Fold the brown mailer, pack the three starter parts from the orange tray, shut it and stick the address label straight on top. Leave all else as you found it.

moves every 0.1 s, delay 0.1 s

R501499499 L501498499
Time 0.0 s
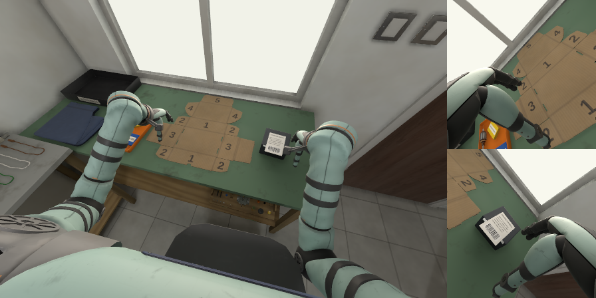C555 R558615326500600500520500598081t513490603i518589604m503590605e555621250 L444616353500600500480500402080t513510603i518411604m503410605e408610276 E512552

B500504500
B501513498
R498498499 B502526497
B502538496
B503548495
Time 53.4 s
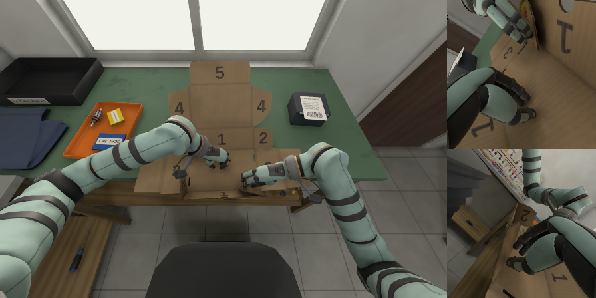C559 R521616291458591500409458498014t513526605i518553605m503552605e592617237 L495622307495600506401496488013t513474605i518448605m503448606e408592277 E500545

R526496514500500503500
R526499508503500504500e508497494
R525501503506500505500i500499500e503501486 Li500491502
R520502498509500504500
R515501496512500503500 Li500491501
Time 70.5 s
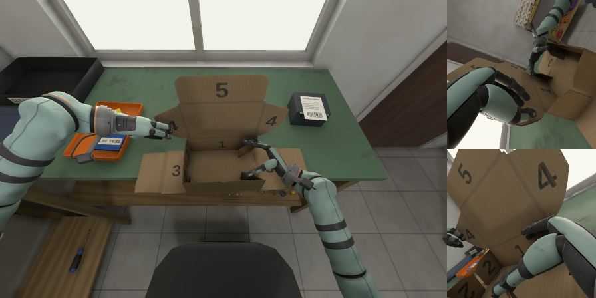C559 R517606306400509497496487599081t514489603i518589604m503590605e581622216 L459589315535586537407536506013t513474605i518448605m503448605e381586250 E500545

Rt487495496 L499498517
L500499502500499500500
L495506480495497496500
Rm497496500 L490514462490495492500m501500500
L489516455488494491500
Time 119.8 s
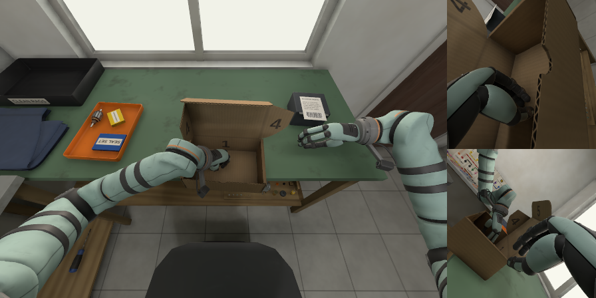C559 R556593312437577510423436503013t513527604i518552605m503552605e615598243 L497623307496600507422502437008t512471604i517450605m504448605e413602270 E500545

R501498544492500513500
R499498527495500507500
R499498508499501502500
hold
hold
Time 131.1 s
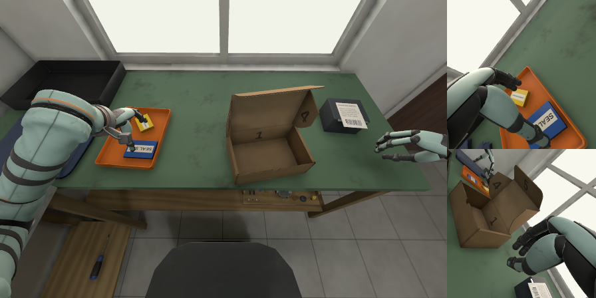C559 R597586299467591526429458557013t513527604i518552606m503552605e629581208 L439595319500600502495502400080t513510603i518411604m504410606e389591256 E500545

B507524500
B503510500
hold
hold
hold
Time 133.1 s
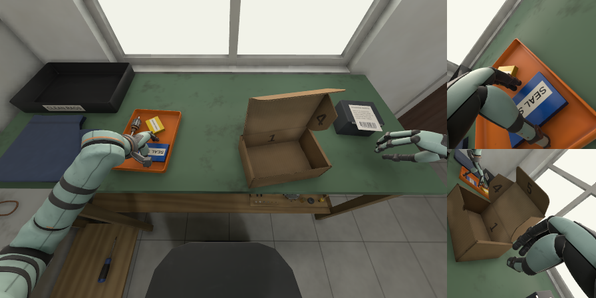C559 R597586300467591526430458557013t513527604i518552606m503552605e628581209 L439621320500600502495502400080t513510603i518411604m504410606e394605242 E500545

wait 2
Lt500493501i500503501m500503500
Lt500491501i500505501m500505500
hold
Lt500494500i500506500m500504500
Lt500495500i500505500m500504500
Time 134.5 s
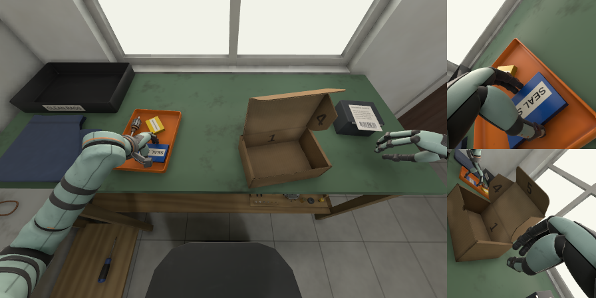C559 R597586300467591526430458557013t513527604i518552606m503552605e628581209 L439622320500600502495502400067t513499604i518419605m504418605e394606242 E500545

L499498499t500490500
L499493499
L499487499
L500481499t500491500i500506500m500503500
L500477500t500493500i500504500m500505500
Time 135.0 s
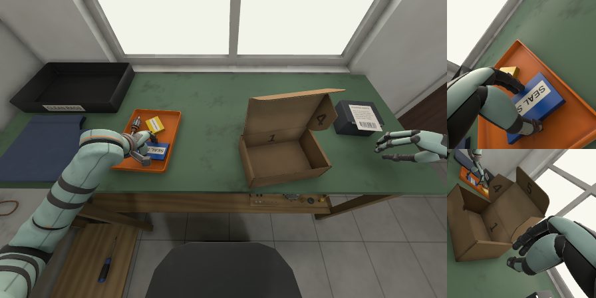C559 R597586300467591526430458557013t513527604i518552606m503552605e628581209 L439618320500600503495503400054t513490605i518426606m503420605e394604244 E500545

L500476500t500494500i500504500m500505500
L499477499t500501500i500500499m500502500
L499486499t500498500i500503500m500505500
Lt500498500i500504500m500505500
Li500505500
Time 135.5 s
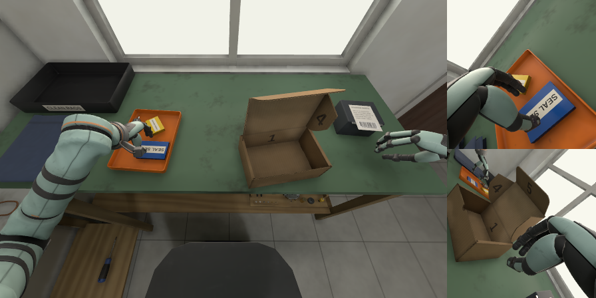C559 R597586300467591526430458557013t513527604i518552606m503552605e628581209 L439608320500600503495503400045t513485605i518430605m504426605e392601249 E500545

Lt500497500i500505500m500505500
Lt500497500i500505500m500505500
Lt500497500i500505500m500505500
Lt500497500i500505500m500505500
Lt500496500i500506500m500505500
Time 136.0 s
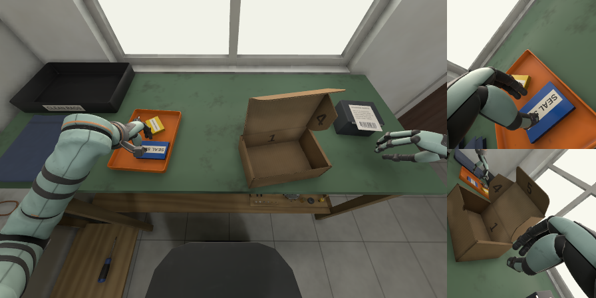C559 R597586300467591526430458557013t513527604i518552606m503552605e628581209 L439608320500600502495502400033t513481605i518437606m504433606e392601249 E500545

Li500506500m500505500
Lt500496500i500506500m500505500
Lt500496500i500506500m500505500
Lt500496500i500506500m500506500
Lt500496500i500506500m500506500
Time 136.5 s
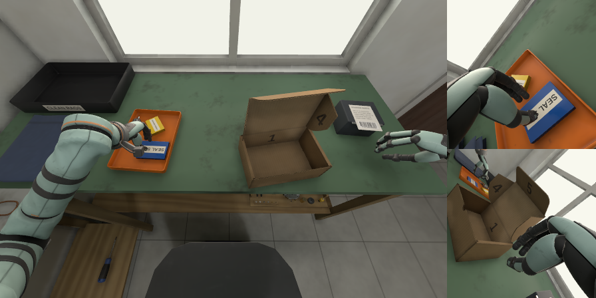C559 R597586300467591526430458557013t513527604i518552606m503552605e628581209 L439608320500600502495502400021t513477605i518445606m504440605e392601249 E500545

Lt500496500i500506500m500506500
Lt500495500i500506500m500506500
Lt500495500i500506500m500506500
Lt500495500i500506500m500506500
Lt500498500i500503500m500502500
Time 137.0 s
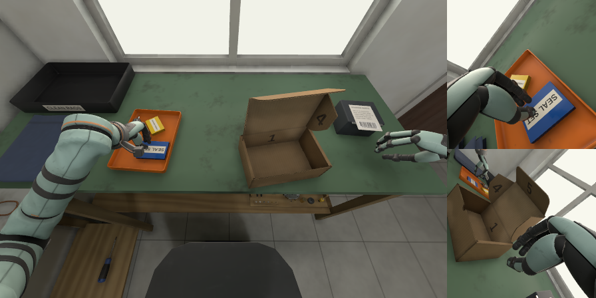C559 R597586300467591526430458557013t513527604i518552606m503552605e628581209 L439608320500600502495502400005t513470605i518454606m504450606e392601249 E500545

L499499500t499507500i500490500m500494500
L499501501t499514500i500483500m500488500
L500502501t500519500i500479500m500485500
L500503501t500520500i500479499m500484500
L499503502t500520499i500480499m500482499
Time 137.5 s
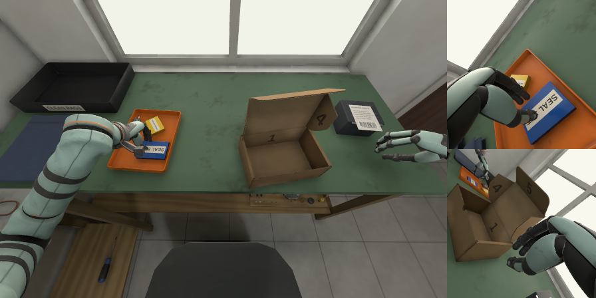C559 R597586300467591526430458557013t513527604i518552606m503552605e628581209 L439609321500600502495502400025t512479605i518442606m504441606e393601249 E500545

L499502502t500519499i500481499m500480499
L500502501500501499500t500519499i500485500m500480500
L500502501t500514499i500490500m500485500
L499505501i500492499
L499509500
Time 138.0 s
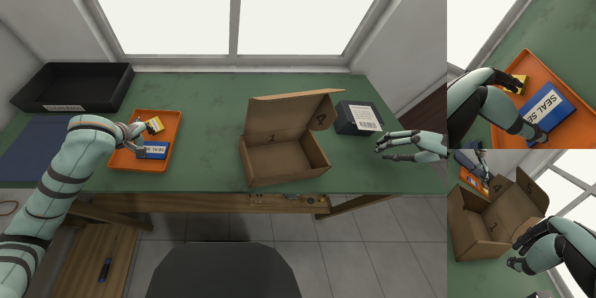C559 R597586300467591526430458557013t513527604i518552606m503552605e628581209 L439612322500600502494502400080t512509604i518414605m504412606e393602248 E500545

L499511499
L500511499501500500500
L500510499
L499510499
L499510499
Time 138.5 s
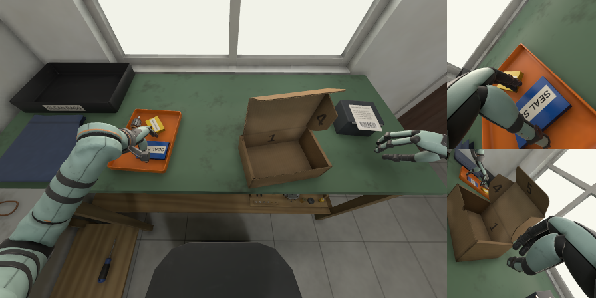C559 R597586300467591526430458557013t513527604i518552606m503552605e628581209 L439618322500600503494503400080t512510603i518413605m503410605e394604245 E500545

L500509499
L500505499
L499501499
hold
hold
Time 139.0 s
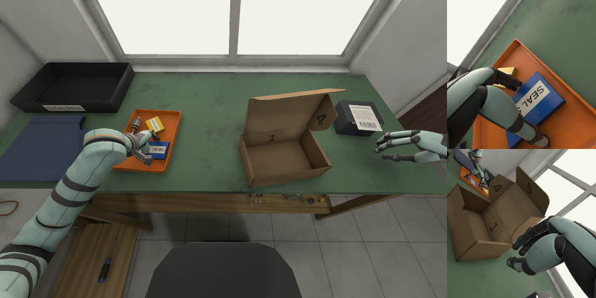C559 R597586300467591526430458557013t513527604i518552606m503552605e628581209 L439622322500600503494503400080t512510603i518413605m504410605e395605243 E500545

Lt500496501i500501500m500501500
Lt500491501i500505500m500505500
Li500504500
Lt500493500m500505500
Lt500495500i500498499m500505500
Lt500499500i500494498m500505500
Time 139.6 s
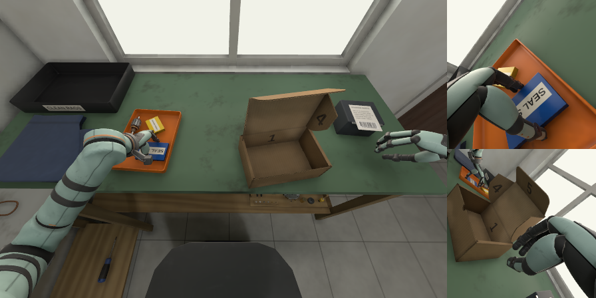C559 R597586300467591526430458557013t513527604i518552606m503552605e628581209 L439622322500600503494503400071t513502604i518420607m504416605e395605243 E500545

Li500493498m500505500
Lm500505500
Lm500505500
Lt500496500i500498499m499500500
Lt500491501i500502501m500501500
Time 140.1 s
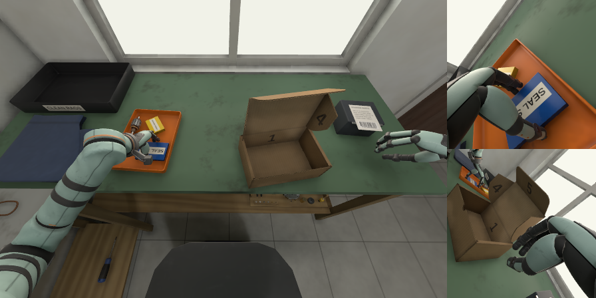C559 R597586300467591526430458557013t513527604i518552606m503552605e628581209 L439622322500600503494503400071t513502604i518415606m504421605e395605243 E500545

Lt500486501i500504501
Lt500489501m501504500
Li500503501m500507500
Lt499493500
L500497500
L500494500
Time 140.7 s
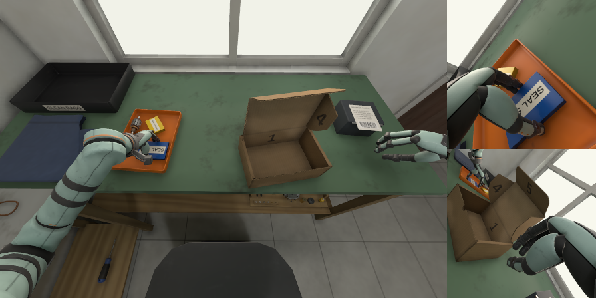C559 R597586300467591526430458557013t513527604i518552606m503552605e628581209 L439622322500600503494503400066t513497605i518418606m503419605e395605243 E500545

L499492499
L499491499
L500486499
L500480499
L499476499
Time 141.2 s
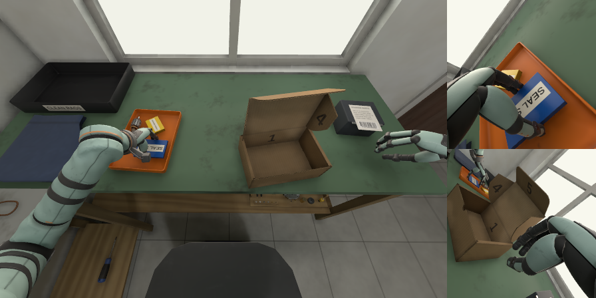C559 R597586300467591526430458557013t513527604i518552606m503552605e628581209 L439618322500600503494503400066t513498605i518418607m503420605e394604245 E500545

L499474499
L499482499
L500492499
Le503502502
hold
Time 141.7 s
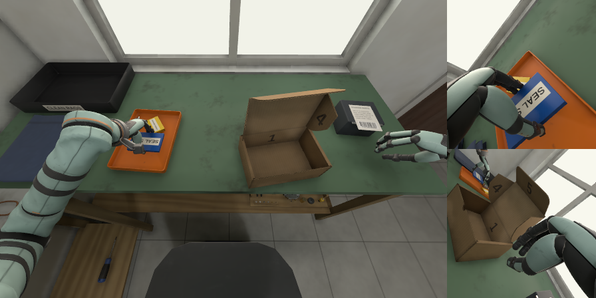C559 R597586300467591526430458557013t513527604i518552606m503552605e628581209 L439608322500600503494503400066t513498605i518418607m503420605e393601250 E500545

hold
L518495489498498500500
L538491478496496500500
L545489475495495500500
L545488475495495499500e515485539
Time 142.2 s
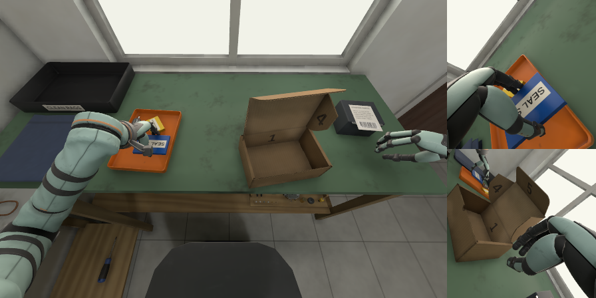C559 R597586300467591526430458557013t513527604i518552606m503552605e628581209 L447607317500600500497500400066t513498605i518418607m503420605e396601255 E500545

L545488475495496499500e506463549
L545489475494496499500e504442557
L543489474494495499500e514432559
L543488474494495499500e528430554
L543488474494495499500e540432546
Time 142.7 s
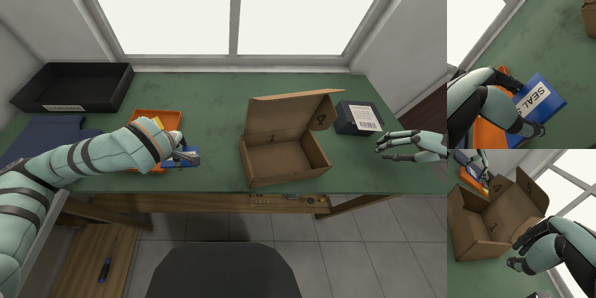C559 R597586299467591526430458557013t513527604i518552606m503552605e628581209 L475601302501600490507490401066t513498605i518419607m503420605e406570288 E500545

L543488474494495499500e549436537
L544489475494495499500e555442527
L545490479494495499500e557448517
L546491486495497499500e555464508
L548494493e551484503
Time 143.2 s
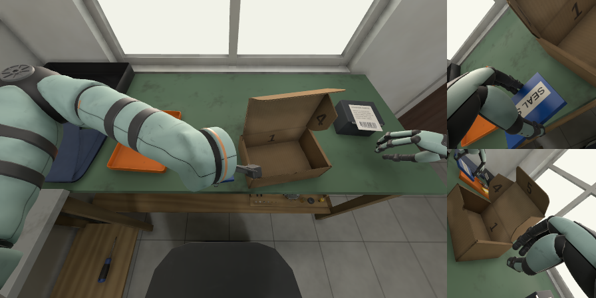C559 R597586299467591526430458557013t513527604i518552606m503552605e628581209 L499596290503598481516481403066t513498605i518419607m503420605e435540302 E500545

L549496500499499499500e548499500
L550498505e546507497
L550498508e543510494
L547499511501501499500e539504492
L531503520507501500500i499502500m501506500e527498493
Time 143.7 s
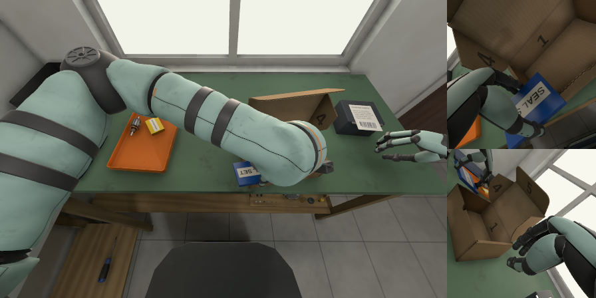C559 R597586299467591526430458557013t513527604i518552606m503552605e628581209 L524595292502598480518480404066t513498605i518419607m503420605e456541301 E500545

L514507529514500501500e515502496
L504511531516500501500
L501518527514500501500
L500528516508500500500
L500536505
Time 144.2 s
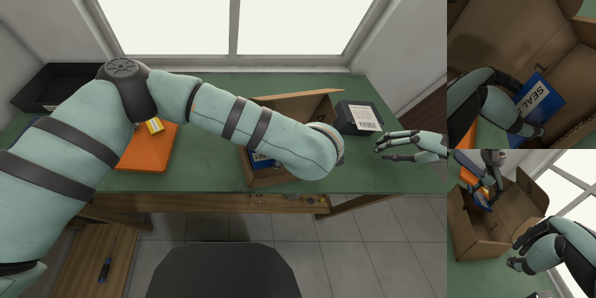C559 R597586299467591526430458557013t513527604i518552606m503552605e628581209 L533601307499600500517500402066t513498605i517419606m504420605e465543298 E500545

L499536500
L499532499e499534496
L499525499e499531496
L499518499
L499509499
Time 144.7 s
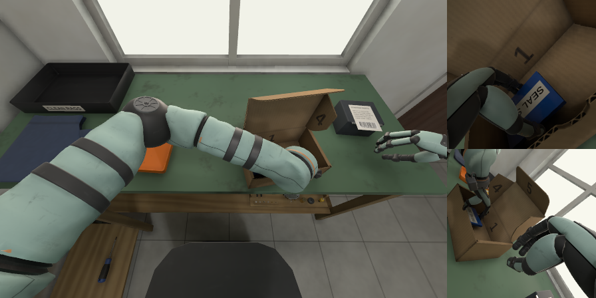C559 R597586299467591526430458557013t513527604i518552606m503552605e628581209 L533621309499600502517502402066t513498605i517419606m504420605e466560297 E500545

Lt499494500i500501500m501505500
Lt500498500m500501500
Lt500501500i500499500m500499500
Lt500501500i500498500m500498500
Lt500502500i500498500m500498500
Lt500503500i500498499m500498500
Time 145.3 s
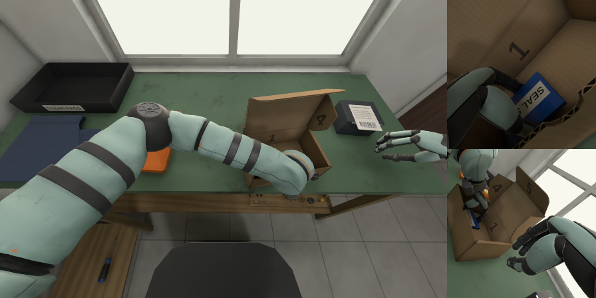C559 R597586299467591526430458557013t513527604i518552606m503552605e628581209 L533622309500600502517502402069t512499604i517417606m504418605e466560297 E500545

Lt500504500i500498499m500497500
Lt500504500i500499500
Lt500504500
Li500499500
Li500501500
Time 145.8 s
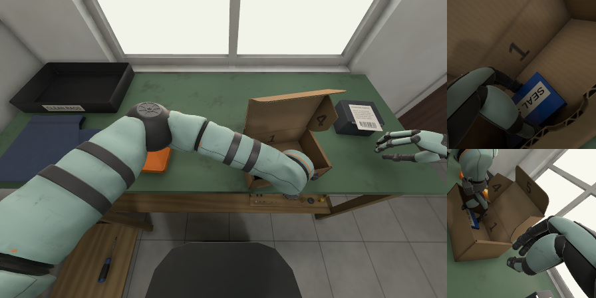C559 R597586299467591526430458557013t513527604i518552606m503552605e628581209 L533622309500600502517502402074t512503605i517416606m504415605e466560297 E500545

Li500503500
hold
hold
Li500497499
hold
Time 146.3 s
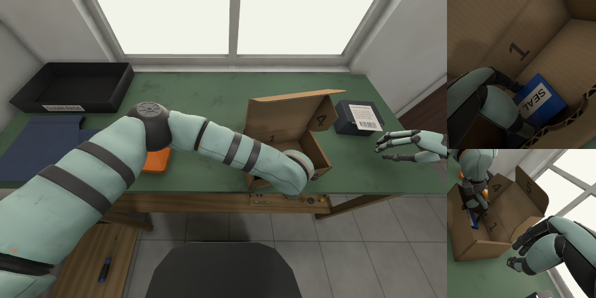C559 R597586299467591526430458557013t513527604i518552606m503552605e628581209 L533622309500600502517502402073t512504605i517421607m504415605e466560297 E500545

L499486499t500499500i500496498
L499464499499500500500i500495498
L499450498t500502500i500496499
L499447496498500500500i501495499
L499456485493500499500
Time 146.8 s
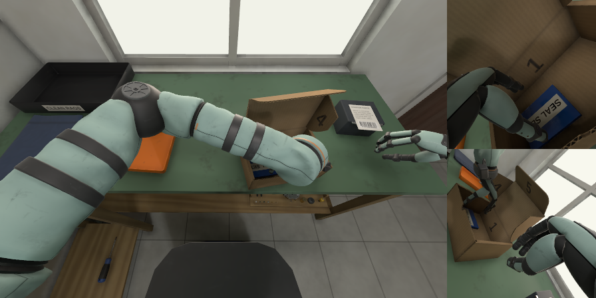C559 R597586299467591526430458557013t513527604i518552606m503552605e628581209 L533607308500600501517501401075t512505605i517420607m504415605e465551298 E500545

L498472470487500498500i501496499
L490484464485500498500
L476491469488500498500i500498499e480494505
L463495478493500499500t500495500i500501499m500505500e469497507
L452498485i500501499e460496507
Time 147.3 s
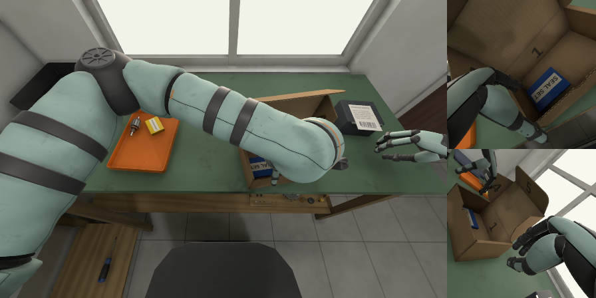C559 R597586299467591526430458557013t513527604i518552606m503552605e627581209 L524595292504598481516480403076t512506605i518418606m504416605e455539301 E500545

L448500492i500500499e455497505
L449500497499501501500t500498500i500498499m500502500e452502502
L452502506500506500500i500497498
L456504517502513499500i500496498
L459505526503517499500t500496500i500494498m500501500
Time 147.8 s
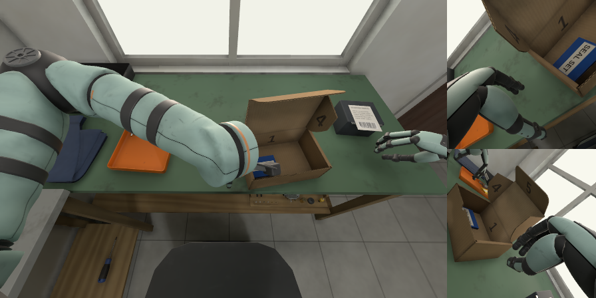C559 R597586300467591527430458557013t513527604i518552606m503552605e628581209 L500596293504598481509480402068t513501605i517421607m504420605e433541302 E500545

L460505530504518499500t500500499e438541478
L461505531504518499500t500501500i500497498
L461505532504518499500t500502500
L461505532505519499500
L462506532505519499500i501497498
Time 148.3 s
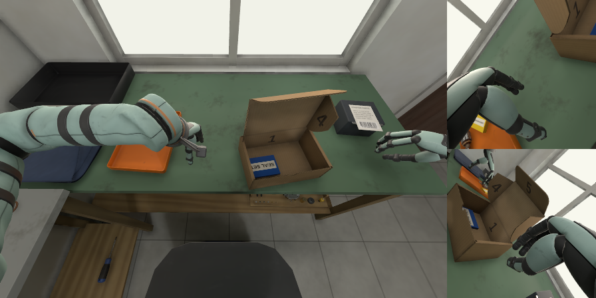C559 R597586299467591527430458557013t513527604i518552606m503552605e628581209 L476599312501599487471488405068t513501605i517421607m504421605e395561284 E500545

L462505532504519499500i501497498
L461505532504519499500t500499500i500493498
L462505532505519499500t500494501i500496499m500502500
L462505532505519498500t500490501i500499500m500503500
L462505532504519498500t500501500i500499499m500499500
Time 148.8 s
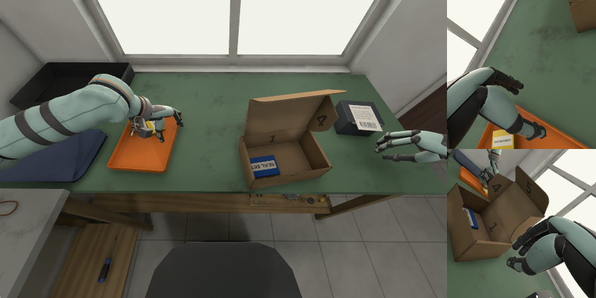C559 R597586299467591526430458557013t513527604i518552606m503552605e628581209 L455603331500600495439496420063t513497605i517419607m504422605e382564270 E500545

L462505532504519499500i500499499e499508495
L462505532505518499500i500498499e504511500
L462504532505518499500i500497498e508510506
L471503524504515499500
L487501510
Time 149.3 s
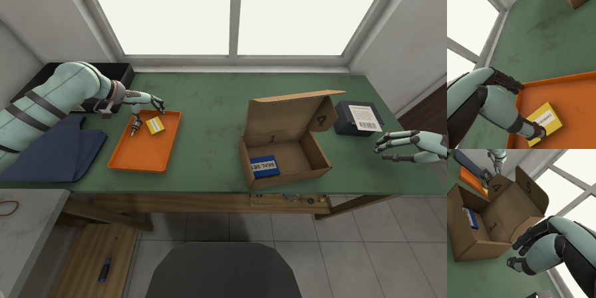C559 R597586300467591526430458557013t513527604i518552606m503552605e628581209 L436606348503600501417503444067t512500605i517421607m504420605e384568270 E500545

L497499501501502501500t500498500i500494498m500501500
Lt500493500i500497499m500503500
Lt500491501i500499500m500504500
L500508500t500492500i500501500
L499524500500500501500t500506499i501497498m500498500
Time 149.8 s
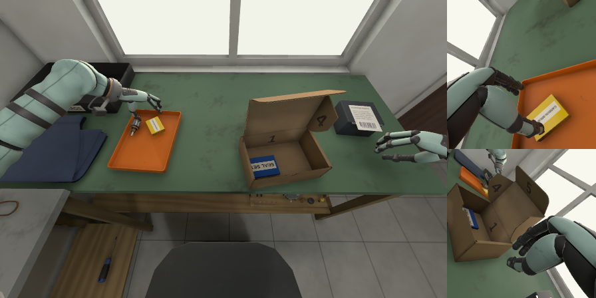C559 R597586300467591526430458557013t513527604i518552606m503552605e628581209 L435608349502600502416503446058t513493605i517421607m504424605e385569270 E500545

L499530500t500508499
L499524500i500499498
L500517499
L500513498i500502500
L500509499
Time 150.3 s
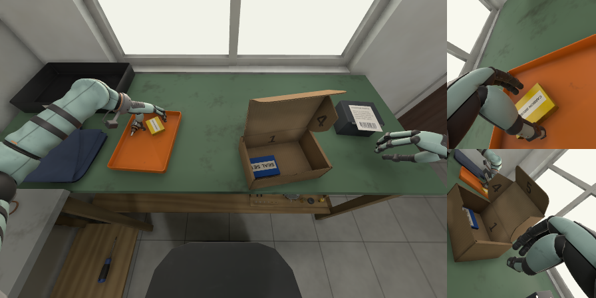C559 R597586299467591526430458557013t513527604i518552606m503552605e628581209 L435621349502600501416502446067t512501604i517420605m504421605e387576269 E500545

hold
L499500499
Lt500497500i500503500m500503500
L500498499t500495500i500505500m500505500
Lt500495500i500505500
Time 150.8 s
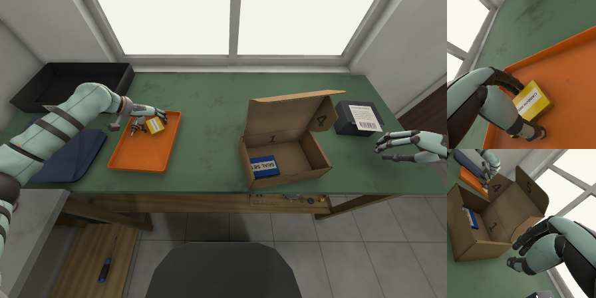C559 R597586299467591526430458557013t513527604i518552606m503552605e628581209 L435622349502600501416502446063t513499604i518423605m504423605e387576269 E500545

Lt500495500i500505500m500505500
Lt500495500i500505500m500505500
Lt500495500i500505500m500505500
Lt500495500i500505500m500505500
Lt500495500i500505500m500505500
Lt500495500i500505500m500505500
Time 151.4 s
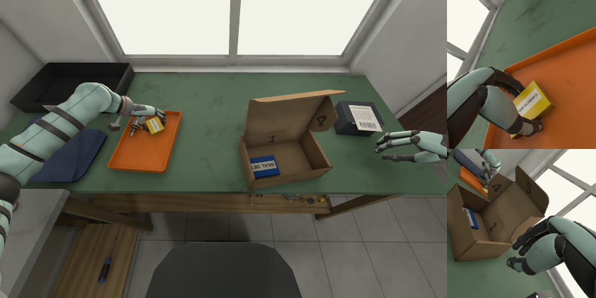C559 R597586299467591526430458557013t513527604i518552606m503552605e628581209 L435622349502600501416502446048t513492604i518431605m504431605e387576269 E500545

Lt500498500i500501500m499500500
Lt500493500i500503500m500501500
Lt501489499i500505499m500502499
hold
Lt501490499i500507499m500504499
Lt500490499
L499495499
L499492499
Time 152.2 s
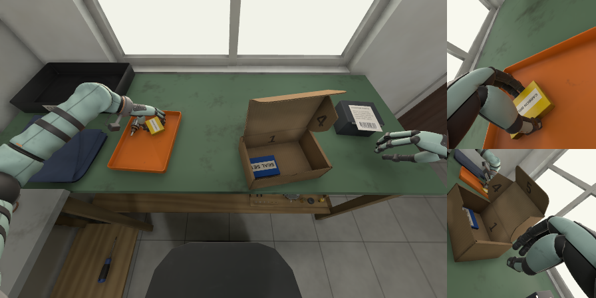C559 R597586299467591526430458557013t513527604i518552606m503552605e628581209 L435622349502600501416502446045t513490604i518432605m504432605e387576269 E500545

L500492499
L500491499
L500484499
L500478499
L500476499
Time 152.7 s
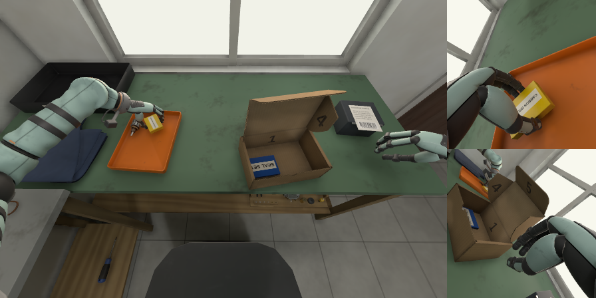C559 R597586299467591526430458557013t513527604i518552606m503552605e628581209 L435617349502600502416502446045t513490604i518432605m504432605e386574270 E500545

L500477499
L500486499
L499494499
hold
hold
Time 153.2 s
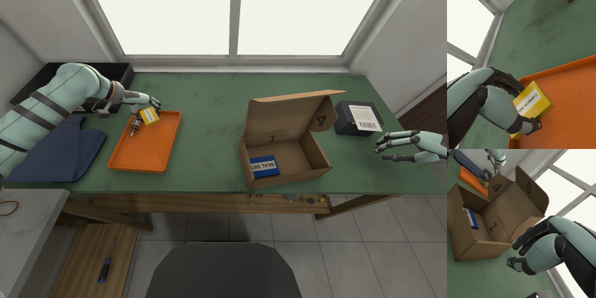C559 R597586300467591526430458557013t513527604i518552606m503552605e628581209 L435608349502600501416502446045t513490604i518432605m504432605e385570270 E500545

L515496485499492501500
L530493471497485501500
L535491466497483501500
L536491467497482501500
L535492467496482501500
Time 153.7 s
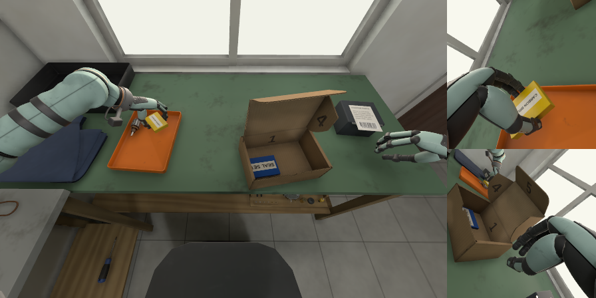C559 R597586299467591526430458557013t513527604i518552606m503552605e628581209 L447606337499600498430498429045t513490604i518432605m504432605e382565268 E500545

L535492467496482501500
L535492468496482501500
L535492467496482500500
L534491467496482500500
L534491467496482501500
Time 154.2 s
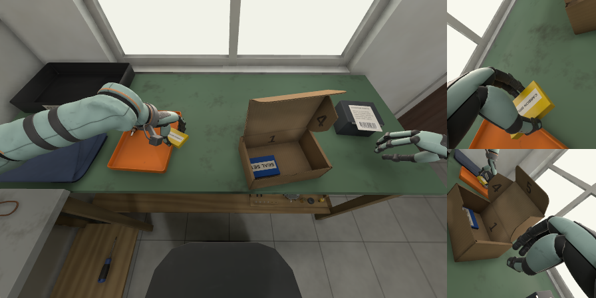C559 R597586300467591526430458557013t513527604i518552606m503552605e628581209 L467602319499600491458492410045t513490604i518432605m504432605e389563277 E500545

L534492467496482501500
L534492467496482501500
L535491467496482501500
L535491468496482501500
L535492468496482501500
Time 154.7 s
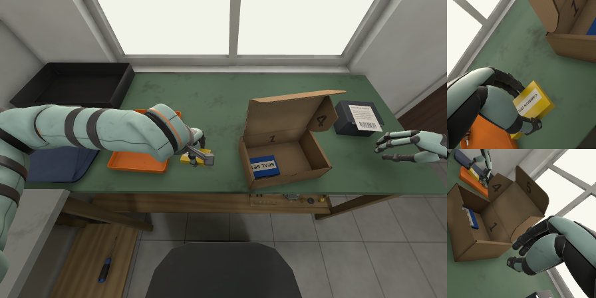C559 R597586300467591526430458557013t513527604i518552606m503552605e628581209 L486599301501599484490485402045t513490604i518432605m504432605e413553296 E500545

L535492469496482501500
L536493476497485501500e560471512
L540494485498489501500
L544496495e551483500
L547497502
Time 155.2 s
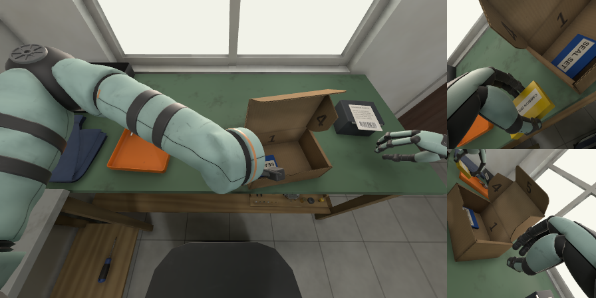C559 R597586299467591526430458557013t513527604i518552606m503552605e628581209 L505596289502598480516480403045t513490604i518432605m504432605e439538302 E500545

L549498506
L548499510
L536501518505500499500e529513495
L522504526510500500500
L510507534514500501500
